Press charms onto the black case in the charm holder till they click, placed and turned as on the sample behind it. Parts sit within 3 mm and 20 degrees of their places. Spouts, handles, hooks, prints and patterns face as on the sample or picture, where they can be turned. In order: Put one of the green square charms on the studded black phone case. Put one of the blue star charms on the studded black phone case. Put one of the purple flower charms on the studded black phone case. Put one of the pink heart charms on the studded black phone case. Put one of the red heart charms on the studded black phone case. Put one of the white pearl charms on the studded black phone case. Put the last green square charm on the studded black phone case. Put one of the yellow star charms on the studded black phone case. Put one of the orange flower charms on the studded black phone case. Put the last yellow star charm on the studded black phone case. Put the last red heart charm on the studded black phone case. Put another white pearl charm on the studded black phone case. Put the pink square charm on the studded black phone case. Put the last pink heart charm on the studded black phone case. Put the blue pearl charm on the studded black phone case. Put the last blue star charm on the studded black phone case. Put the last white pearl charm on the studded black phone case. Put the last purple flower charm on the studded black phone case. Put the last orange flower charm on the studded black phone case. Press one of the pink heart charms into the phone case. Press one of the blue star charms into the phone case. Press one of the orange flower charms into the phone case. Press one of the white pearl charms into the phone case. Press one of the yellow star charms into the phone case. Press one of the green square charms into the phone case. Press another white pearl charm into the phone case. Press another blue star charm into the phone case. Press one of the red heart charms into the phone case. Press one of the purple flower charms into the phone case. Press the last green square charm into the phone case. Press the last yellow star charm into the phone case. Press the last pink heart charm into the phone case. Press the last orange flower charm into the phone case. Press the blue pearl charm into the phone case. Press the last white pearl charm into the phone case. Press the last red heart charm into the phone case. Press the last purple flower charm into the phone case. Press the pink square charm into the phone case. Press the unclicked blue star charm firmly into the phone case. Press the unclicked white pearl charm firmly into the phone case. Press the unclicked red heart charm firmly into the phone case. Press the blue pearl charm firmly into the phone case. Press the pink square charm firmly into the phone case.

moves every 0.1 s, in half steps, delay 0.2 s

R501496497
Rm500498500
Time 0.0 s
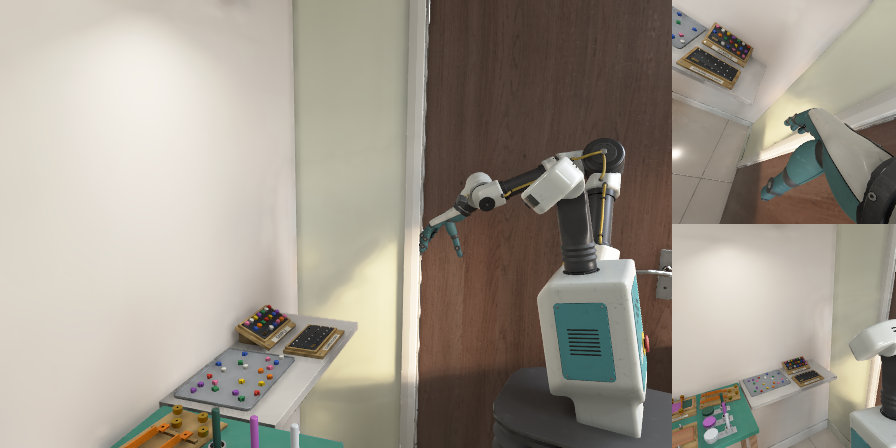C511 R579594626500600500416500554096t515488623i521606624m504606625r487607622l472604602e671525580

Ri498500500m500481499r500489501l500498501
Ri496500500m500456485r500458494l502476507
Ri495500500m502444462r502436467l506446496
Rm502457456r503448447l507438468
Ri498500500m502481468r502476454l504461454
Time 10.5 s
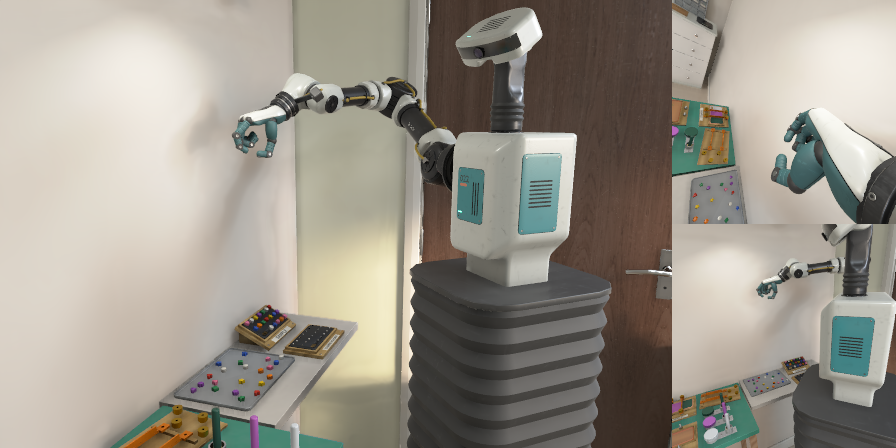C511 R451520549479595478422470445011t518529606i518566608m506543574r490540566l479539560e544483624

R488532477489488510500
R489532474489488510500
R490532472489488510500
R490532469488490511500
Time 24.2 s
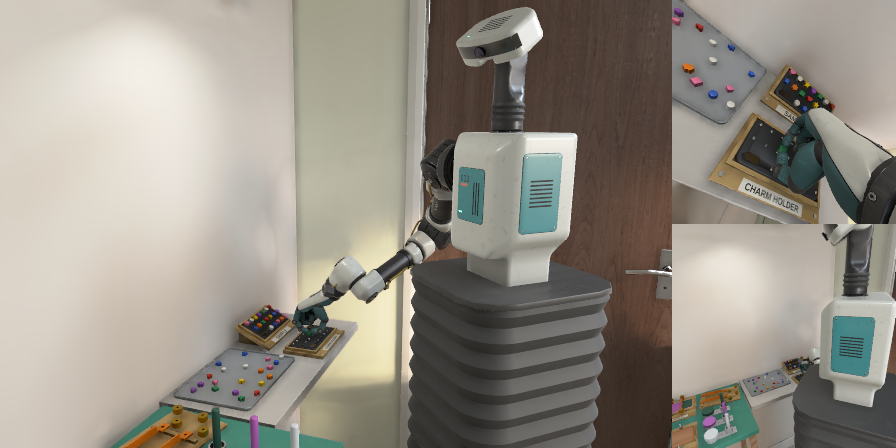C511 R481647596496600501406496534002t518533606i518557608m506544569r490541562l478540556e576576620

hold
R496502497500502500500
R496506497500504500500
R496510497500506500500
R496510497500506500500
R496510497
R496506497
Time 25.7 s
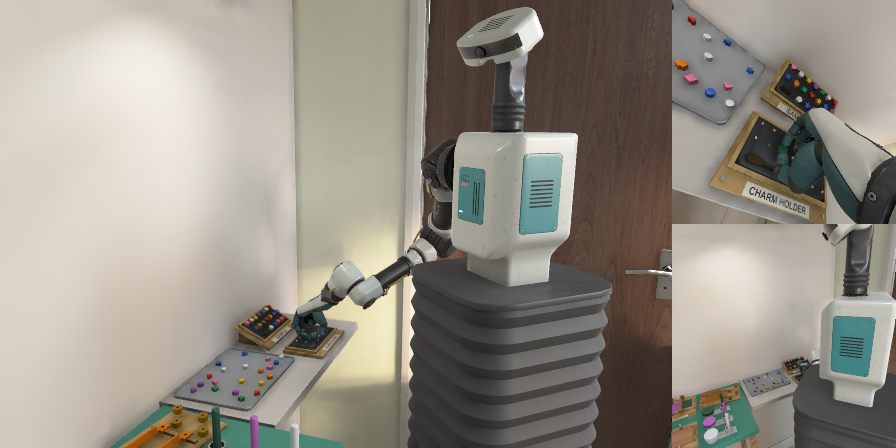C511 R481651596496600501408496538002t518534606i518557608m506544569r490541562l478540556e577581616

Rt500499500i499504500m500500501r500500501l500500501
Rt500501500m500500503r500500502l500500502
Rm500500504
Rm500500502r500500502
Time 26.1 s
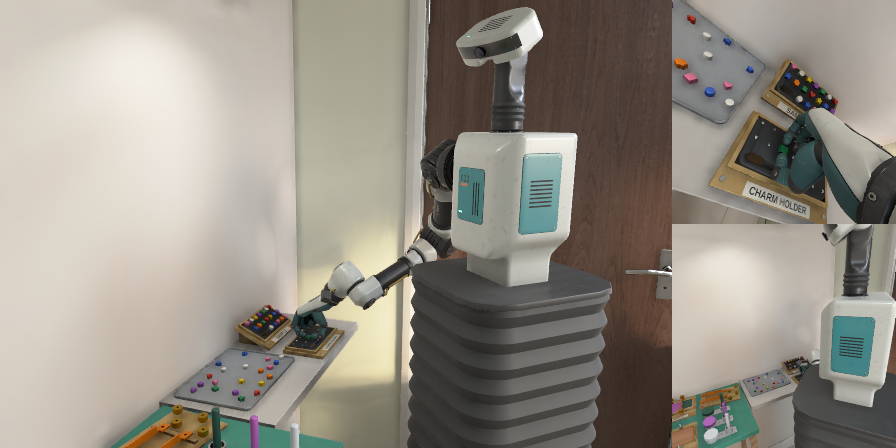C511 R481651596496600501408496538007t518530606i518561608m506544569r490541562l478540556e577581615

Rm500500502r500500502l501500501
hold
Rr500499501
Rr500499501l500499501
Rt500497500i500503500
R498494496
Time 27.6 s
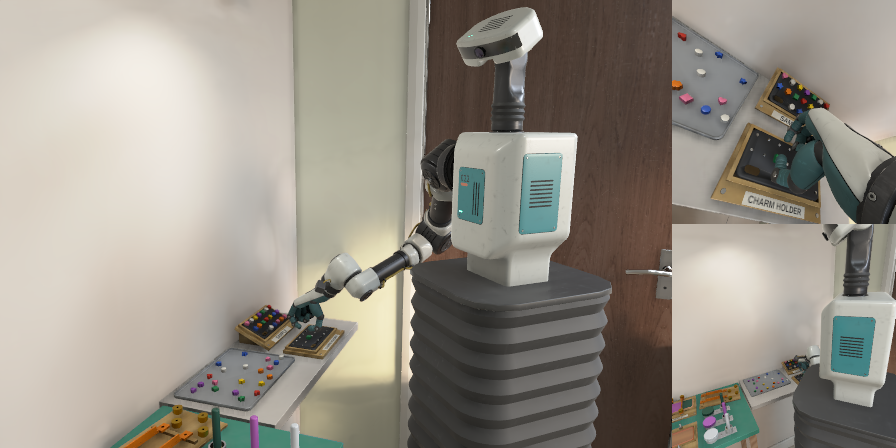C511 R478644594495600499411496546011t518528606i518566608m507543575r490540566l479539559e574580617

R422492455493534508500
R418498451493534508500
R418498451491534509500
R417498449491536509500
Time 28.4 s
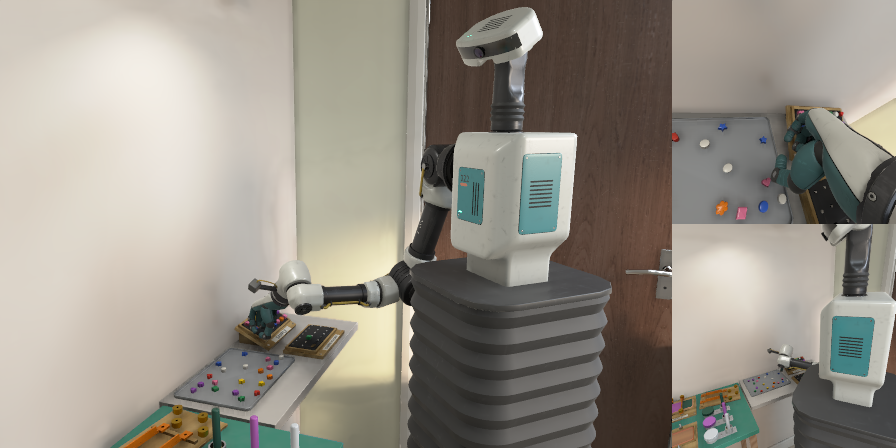C511 R446642576482598492444497583011t518528606i518566608m507543575r490540566l479539559e548603574

R443522464497534511500
R453522471497534511500
R468518478497530511500
R480514483498526510500
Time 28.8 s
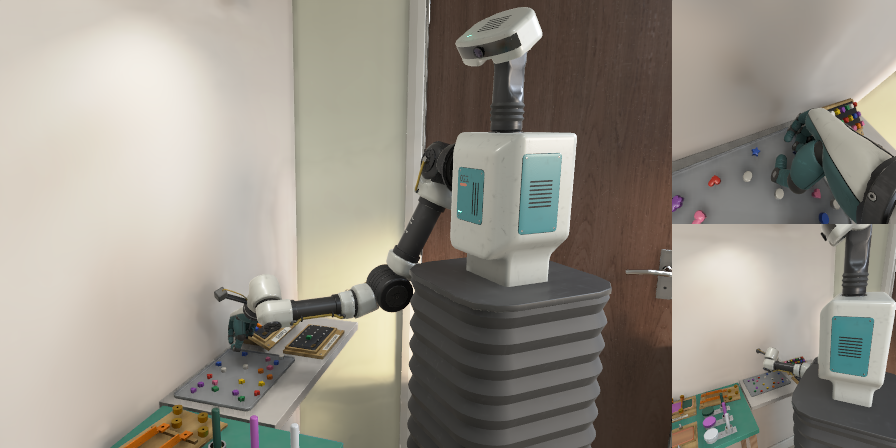C511 R431646568473596494466496594011t518528606i518566608m507543575r490540566l479539559e533600558

R491510491499518507500
R495504494499510503500
R499500498
hold
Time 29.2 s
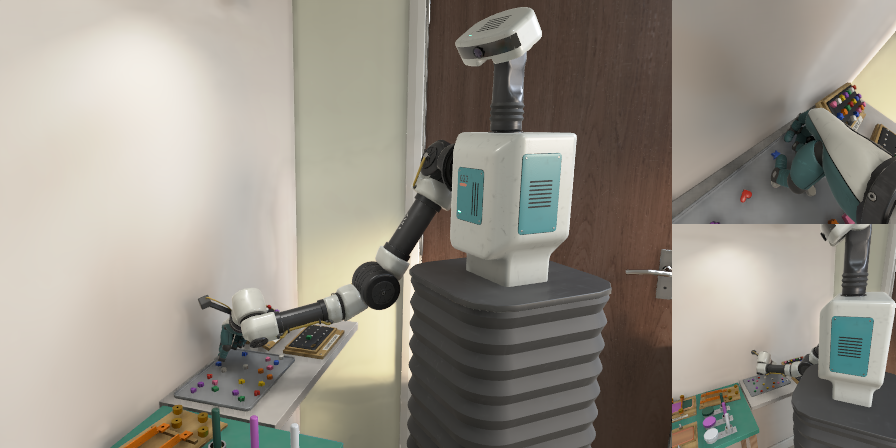C511 R425650564466594498485496599011t518528606i518566608m507543575r490540566l479539560e525596550

hold
R504496500501500502500
hold
hold
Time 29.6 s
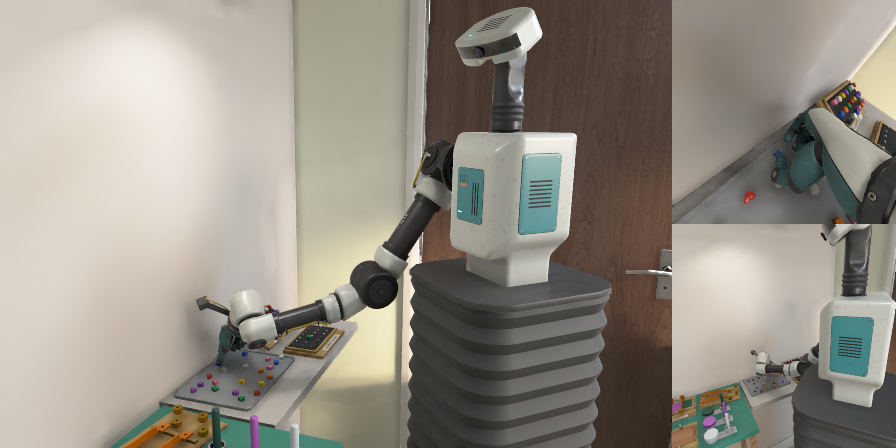C511 R425650564466594499486497599011t518528606i518566608m507543575r490540566l479539560e524596550

R501496497
hold
hold
hold
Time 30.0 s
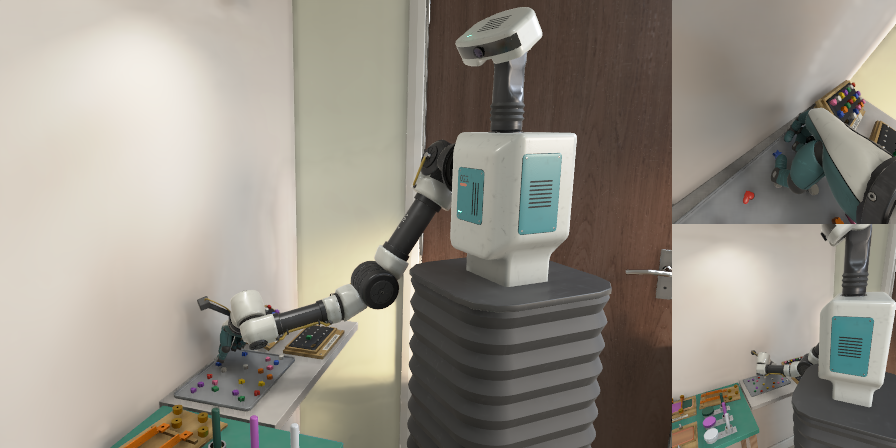C511 R425651564466594499486496599011t518528606i518566608m507543575r490540566l479539559e524596550

hold
R503496501
R505496502
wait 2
R502494499
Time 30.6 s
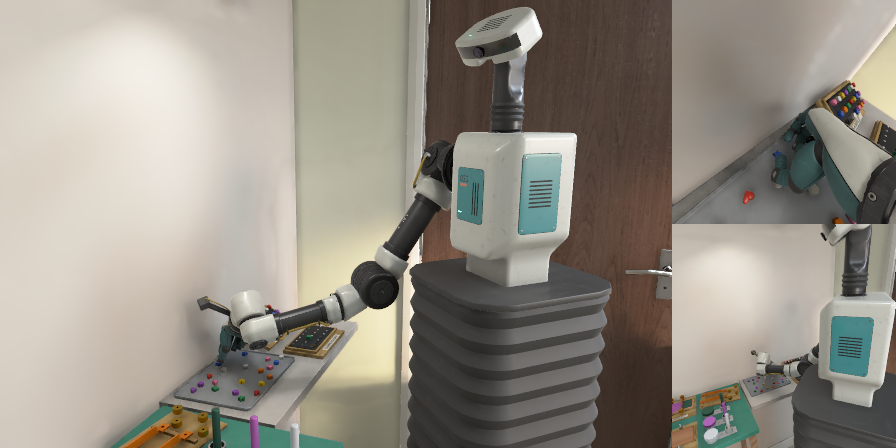C511 R425651564466594499486496599011t518528606i518566608m507543575r490540566l479539559e524596550

hold
hold
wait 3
R502500499
R502506499
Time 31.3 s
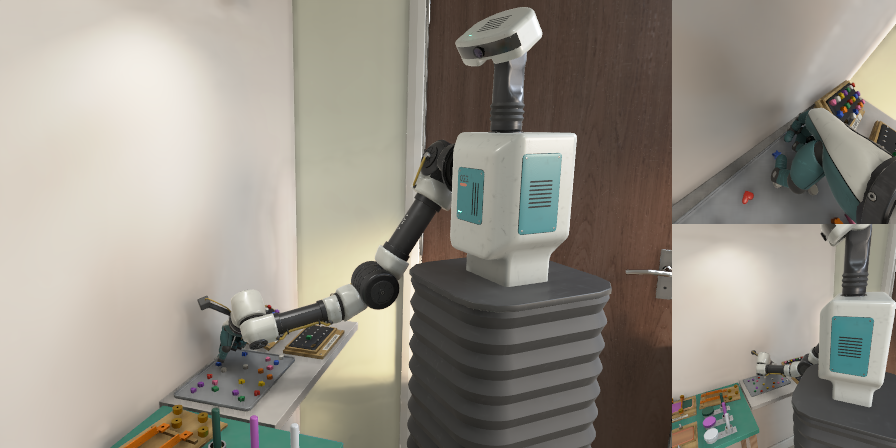C511 R425650564466594499486496599011t518528606i518566608m507543575r490540566l479539560e525596550

R504510498
R504510498
R504512500
R502510499
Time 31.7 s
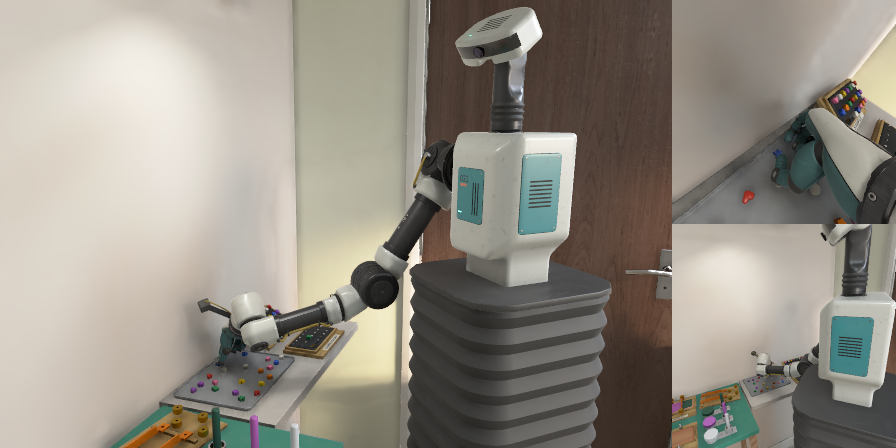C511 R425652564466594499486496599011t518528606i518566608m507543575r490540566l479539560e524596550

R502510499
R502506499
R504504500
R504504500
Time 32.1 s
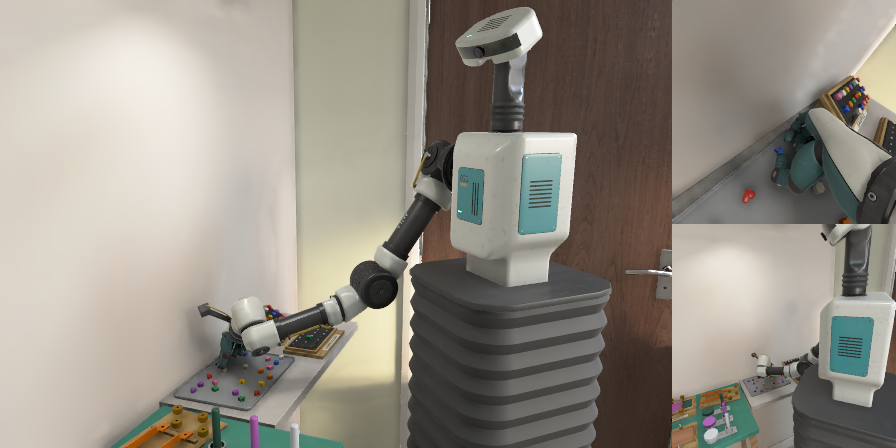C511 R425655564465594499486496599011t518528606i518566608m507543575r490540566l479539560e524596549

hold
R502500499500500500500t499500501
Rt499500500
hold
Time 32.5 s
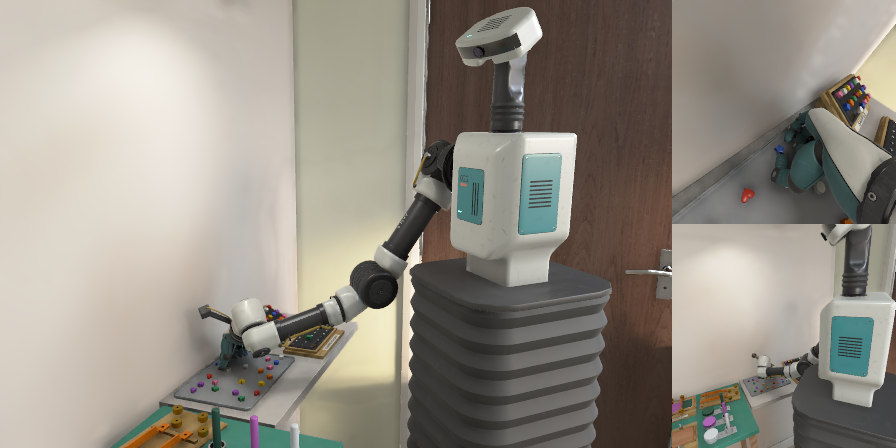C511 R425656565466594499486496599011t518528606i518566608m507543575r490540566l479539560e524595549

hold
Rt500505500i500495500
hold
Ri500495500
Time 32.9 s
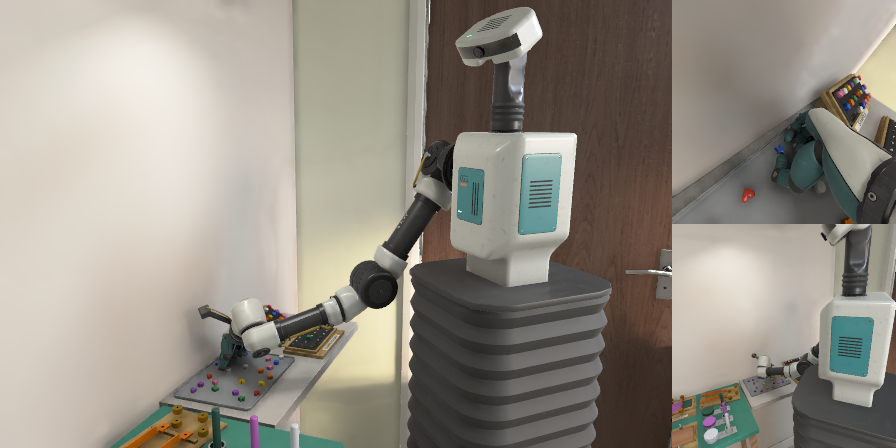C511 R425656564466594499486496599011t517528606i518566608m507543575r490540566l479539560e524595549

Ri501494500
hold
Rt500497500i501494500
Rt500496500i500494499
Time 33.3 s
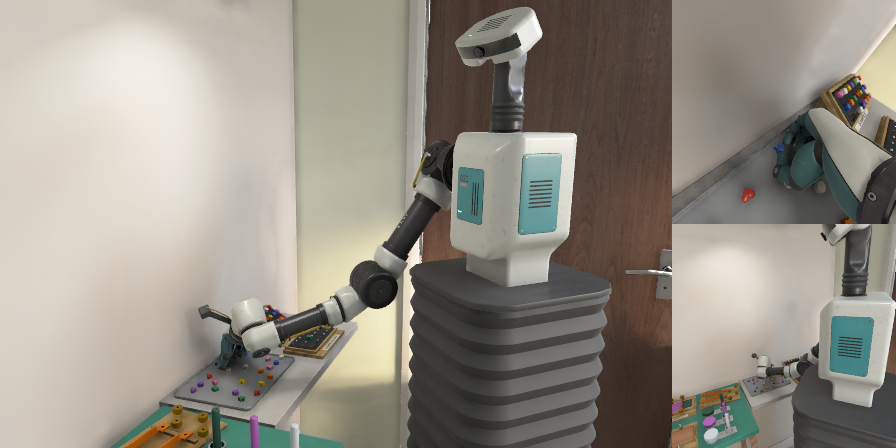C511 R425656564466594499486496599003t517533606i518559608m507543575r490540566l479539559e524595549

Ri500494499
Rt500502500i500499499m500500499
Ri500500499m500500497r500501498l500501498
Rt500504499i500500499r500500497
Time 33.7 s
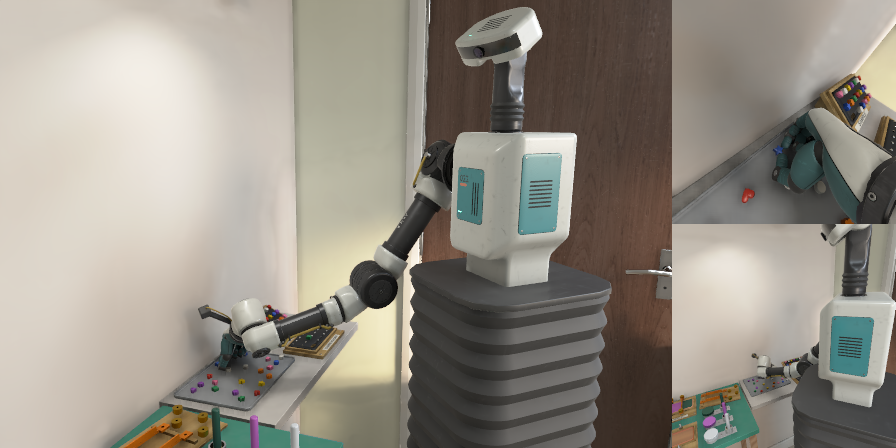C511 R425656564466594499486496599003t517530606i519553608m507543574r490540566l479539560e524595549

Ri500498499m500500497l501500497
Rm500500497r500500497l501500498
hold
hold
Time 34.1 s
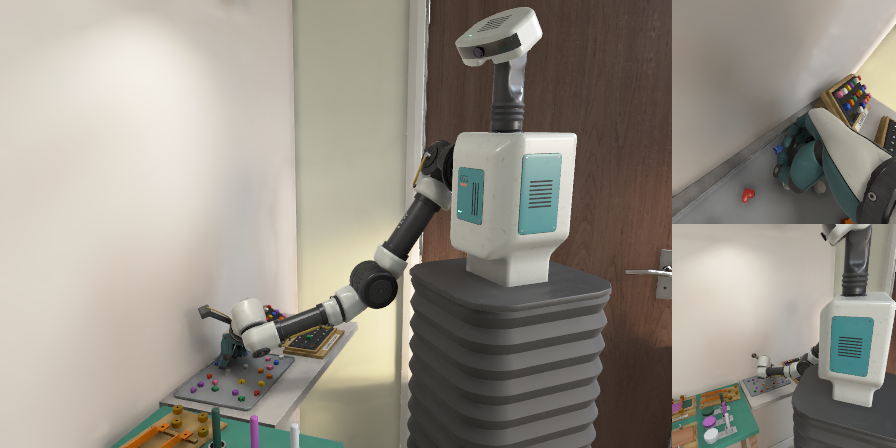C511 R425656564466594499486496599001t517533606i519554608m507544571r490540563l479539557e524595549

R502492499
R502490499
R502486499
R504484500t500501500i500499500r500501500
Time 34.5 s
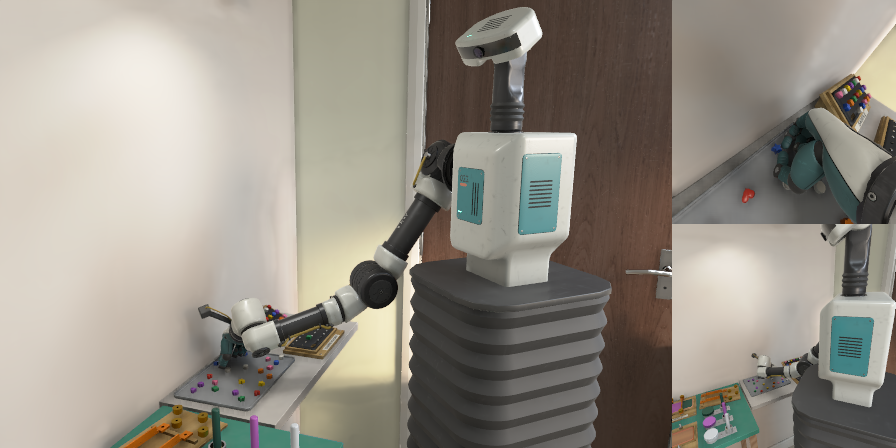C511 R425655564466594499486496599000t517534606i519553607m507543569r490540562l479540556e524595549

R504482500t500504501i500499501m499500505r500500504l500499504
R504482500t500504501
R509486500t500505500
R522488502t500505500i500499500
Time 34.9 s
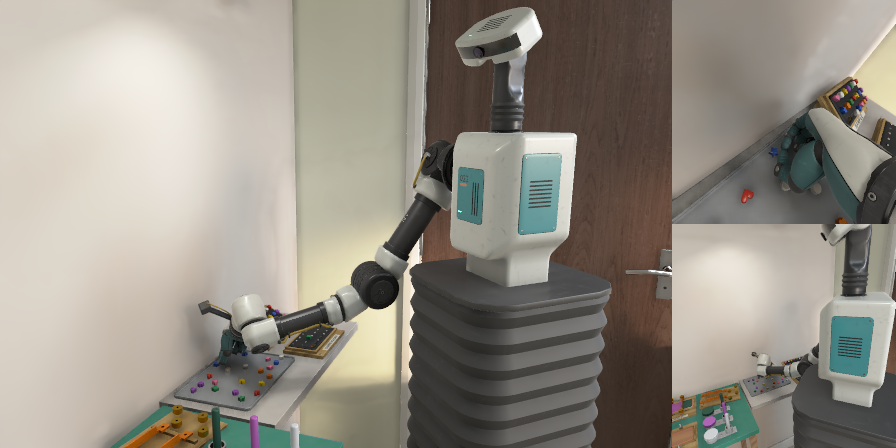C511 R425653565466594499486496599000t517536606i519552608m506543571r490540564l479539558e524596550

R539492505t500505500
R533496503t500504500
Rt501501498i501497498m500500499r500500499l500501499
R504496498t501501498m500500498r500500498l500501498
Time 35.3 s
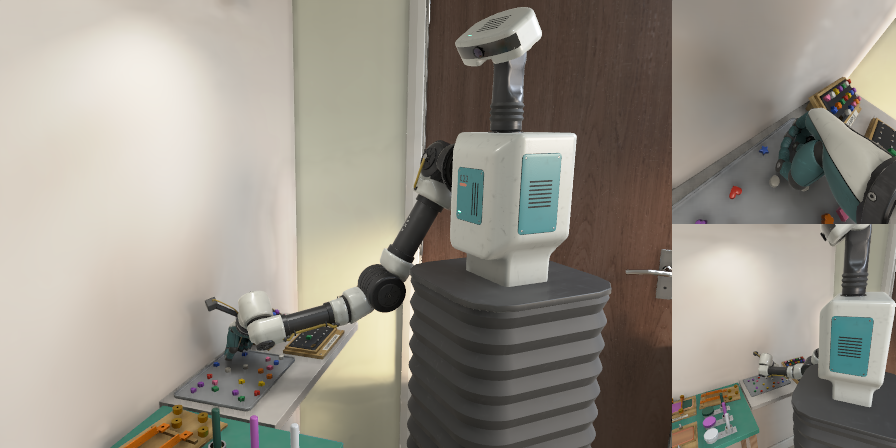C511 R430652565466594499486496599000t517540607i519552609m506543574r490540566l479539560e529598551

Rm500500497r500500497l500500497
Rl500500497
Rm500500498
R498496496499506503500t500498500i499502500m501500500l501500500
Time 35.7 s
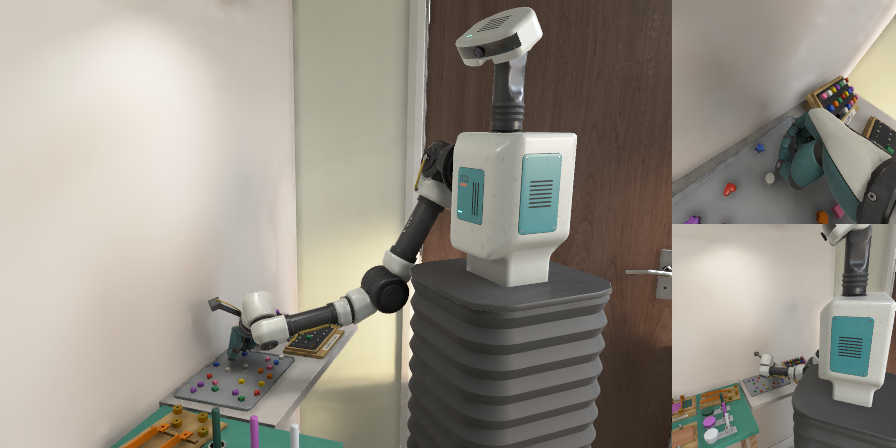C511 R431652565466594499486496599000t518540606i520551608m506543571r490540563l479539557e531599552

R493498495500512504500t500492502i499510500m500500502r500500502l501500502
R485500492500518509500t500489500i498514500l501499502
R477500492501524511500m500500502l500500502
R475502491499526512500m500500502r499500502
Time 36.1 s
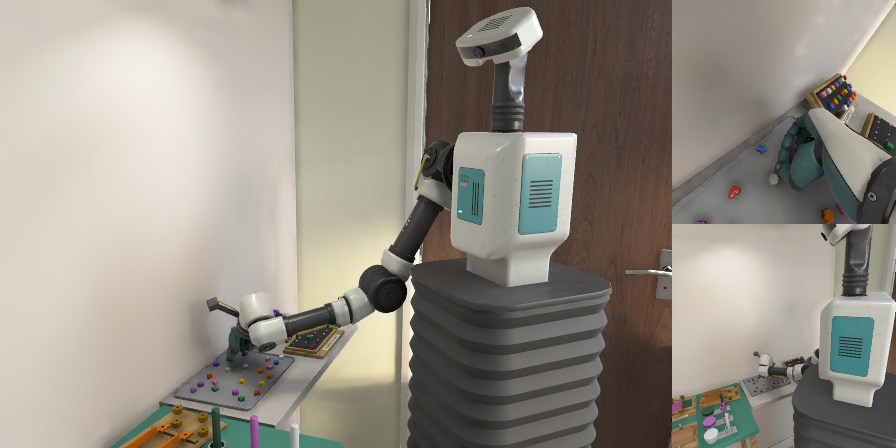C511 R430652565464593500492496600000t518536607i519557608m506543572r491540564l479539557e529599551

R477502490499526512500t500498500l500500501
R484502490501524511500l500500501
R489498492502520508500
R494496497501514506500
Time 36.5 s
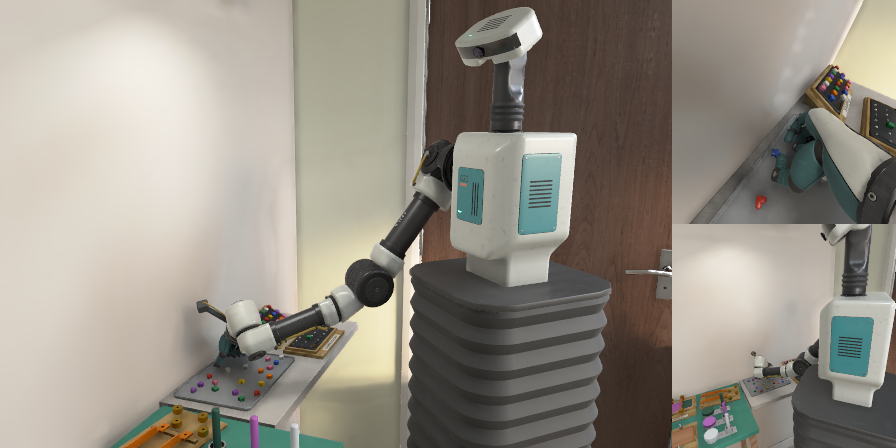C511 R424653563457590508510496599010t518529606i518566608m506543574r490540566l479539559e521593545

R499496498500508504500
R502496499
R502496499500502500500
hold
